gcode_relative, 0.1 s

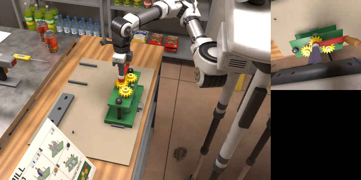R 605 -24 210, 0 0 -100, -1 -100 -1, 0. Base. Camera 372 836 938, 14 -72 -68, -98 -22 3

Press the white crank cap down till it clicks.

G91 G1 X-0.5 Y0.1 Z3.5
